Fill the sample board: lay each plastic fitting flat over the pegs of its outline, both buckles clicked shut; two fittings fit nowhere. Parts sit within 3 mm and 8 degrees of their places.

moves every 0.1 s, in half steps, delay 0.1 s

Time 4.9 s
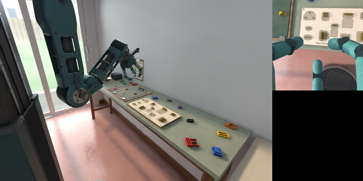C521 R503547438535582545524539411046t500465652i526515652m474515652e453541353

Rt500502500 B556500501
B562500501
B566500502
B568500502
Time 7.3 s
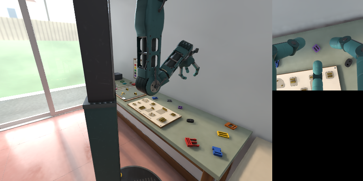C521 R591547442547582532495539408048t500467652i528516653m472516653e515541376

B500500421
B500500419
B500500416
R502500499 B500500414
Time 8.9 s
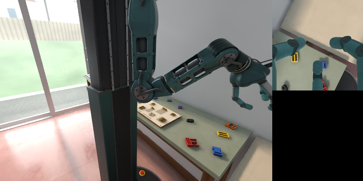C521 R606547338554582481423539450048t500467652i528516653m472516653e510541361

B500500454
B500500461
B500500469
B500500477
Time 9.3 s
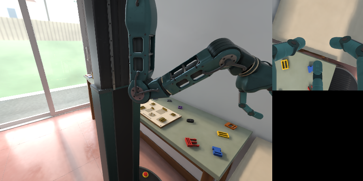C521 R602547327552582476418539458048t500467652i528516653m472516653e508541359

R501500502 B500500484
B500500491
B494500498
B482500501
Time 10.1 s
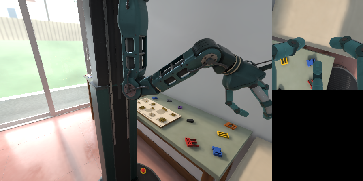C521 R592547337551582474417539460048t500467652i528516653m472516653e499541370

hold
hold
hold
hold
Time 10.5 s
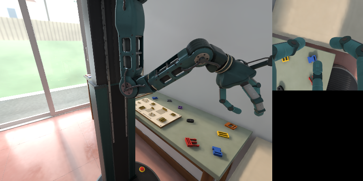C521 R593548335550582475417539461048t500467652i528516653m472516653e499541371

hold
hold
hold
hold
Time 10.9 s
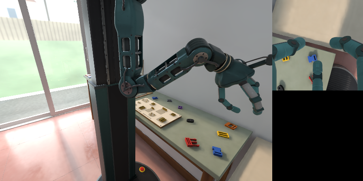C521 R592547337551582474417539460048t500467652i528516653m472516653e498541371

R498526513509502508500
R491552537519504517500
R493580552527508526500
R499600554530514536500
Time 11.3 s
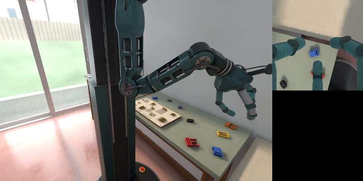C521 R591557343541590483412534467048t500467652i528516653m472516653e498541371

R511614547529518543500
R519620537526518545500
R521620529520516539500
R517614522514514531500
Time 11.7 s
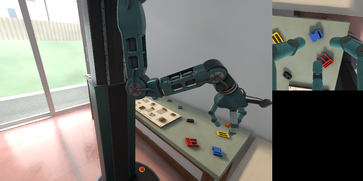C521 R593582352510599497402509484048t500467652i528516653m472516653e508541368

R509596516507510519500
R503572510503504510500
R499540503
R502512499500500500500
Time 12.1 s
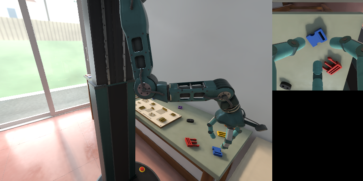C521 R594598354500600500401500488048t500467652i528516653m472516653e513540367

hold
hold
R498518501
R497536499499498498500
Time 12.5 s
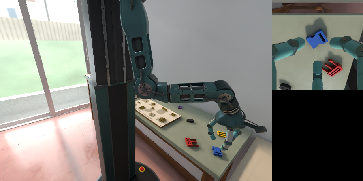C521 R594599354500600500401500488048t500467652i528516653m472516653e513540367

R499544498
R502542499500498500500
R502538499500498500500
R500532500
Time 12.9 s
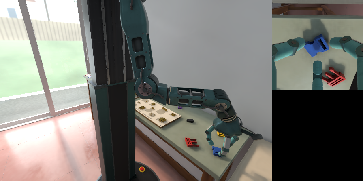C521 R594608354500600500401500487048t500467652i528516653m472516653e513540367

R498524501
R500516500
R500508500
R500504500
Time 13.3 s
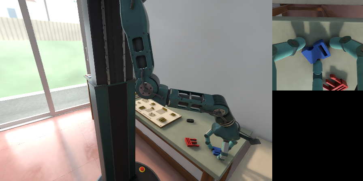C521 R594612354500600500401500486048t500467652i528516653m472516653e514540367

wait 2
Rt500505500i495497500m505497500
Rt500510500
Rt500505500
Rt500505500i495497500m504497500
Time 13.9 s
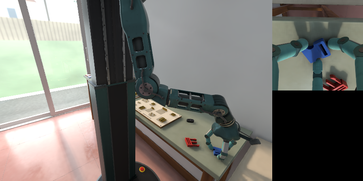C521 R594612354500600500401500486038t500474653i524514653m475514653e514540367

Rt500501500i499499500m501499500
Rt500505498i496498498m505497498
Rt500508497i492495496m510494496
Rt500510496i490494495m512493495
Ri491495496
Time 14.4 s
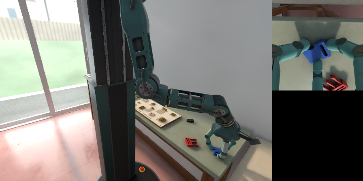C521 R594612354500600500401500486034t500476652i521512652m476514652e514540367

hold
Rm511493496
Rm511493496
hold
R500496500
R500484500
R500464512499494494500t500507497i494496498m509494496
R497444532497482483500t500506498i496498499m507494497
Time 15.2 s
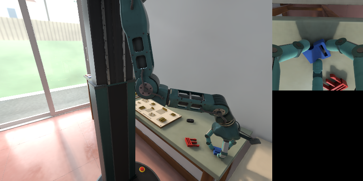C521 R594610354501600500401500486034t500476652i521512651m476514652e512540367

R497438555497468474500m507494497
R493446571495458468500i494497498m508494497
R491458581493452465500t500508497i493496497m509493496
R487466586495450464500i492495497m510493496
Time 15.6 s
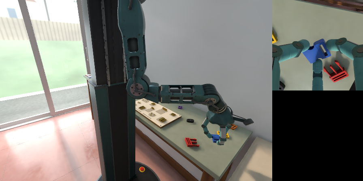C521 R594598366520598499409518463035t500475652i522512652m476514652e499541370

R483472586495448468500t500509497m510492496
R478476586496446470500m510492496
R475478588495444471500m510492496
R469480590494444473500m510492496
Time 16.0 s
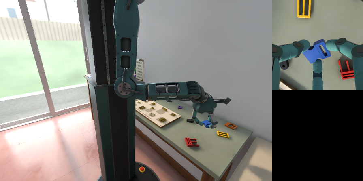C521 R590592384542591507436535431034t500476652i521512652m476514652e488541371

R463482588493444476500m510492496
R459484588492442482500m510492496
R453486587491440484500m510491496
R448488586489440488500m510491495
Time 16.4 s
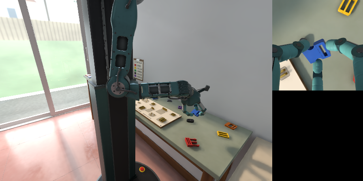C521 R583588404550584520475537410034t500476652i521512652m476514652e484540368

R443490581486440492500m510491495
R440492576486440496500m510491495
R437494571484440500500m510491495
R435496567479440503500m510491495
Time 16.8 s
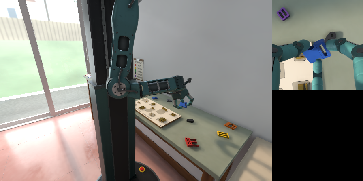C521 R570586421543584533517528406034t500476652i521512652m476514652e486540366

R434498561478442506500t500509496m510491495
R433500555475444510500m510491495
R432504551474444511500m510491495
R434506545472444512500m510491495
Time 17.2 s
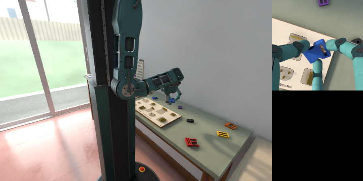C521 R554586435524592532558512420034t500476652i521512652m476514652e494541367

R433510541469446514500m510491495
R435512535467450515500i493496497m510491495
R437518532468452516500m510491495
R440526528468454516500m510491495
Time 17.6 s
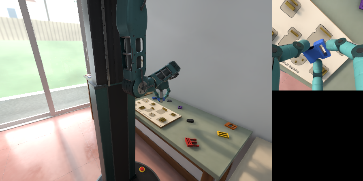C521 R541588441508598518581504441034t500476652i521512652m476514652e505541376

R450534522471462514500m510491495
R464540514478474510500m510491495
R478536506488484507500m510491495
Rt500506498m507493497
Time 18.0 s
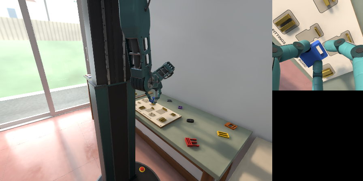C521 R531595444498600500593502462028t500477651i516509649m478513651e510539385

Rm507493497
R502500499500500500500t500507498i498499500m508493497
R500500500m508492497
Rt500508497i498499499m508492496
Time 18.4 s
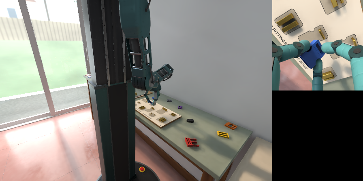C521 R531597444497600499593503464027t500477652i514508649m478513652e510539385

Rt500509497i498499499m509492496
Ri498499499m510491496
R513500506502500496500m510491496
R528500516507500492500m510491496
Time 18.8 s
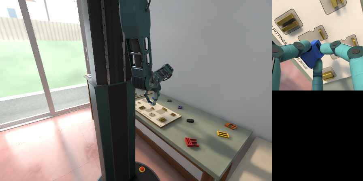C521 R531597445498600499593502464025t500477652i512507648m477513652e511539386

R546500527509502488500m510491496
R556500533512502484500m510491495
R563500537514500480500m510491495
R567502540516500479500m510491495
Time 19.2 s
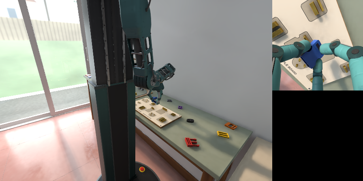C521 R541597451507600506593496463024t500477652i511507648m478513652e514538389

R571508542518500478500m510491495
R572514544518502478500m510491495
R570518541516502479500m510491495
R566522538514500480500m510491495
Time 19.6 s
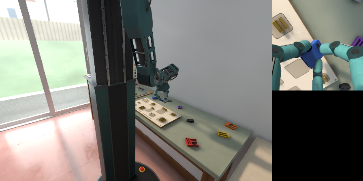C521 R556599460521596518591487462024t500477652i511507648m478513652e518536393

R557524534512500481500m510491495
R547526529512500484500m510491495
R532520519508500491500m510491495
R514508508504500495500m510491495
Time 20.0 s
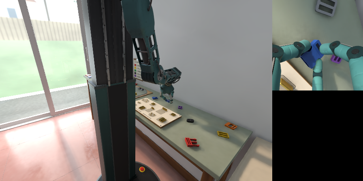C521 R568604467533591526589479460024t500477652i511507648m478513652e523534397

Rm510491495
Rm510491495
Rm510491495
R500500500m510491495
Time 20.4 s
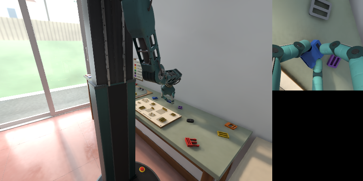C521 R568604468534590526589479460024t500477652i511507648m478513652e523534397

R500504500m510491495
R499514503m510491495
R498524504500502500500m510491495
R499524503m510491495
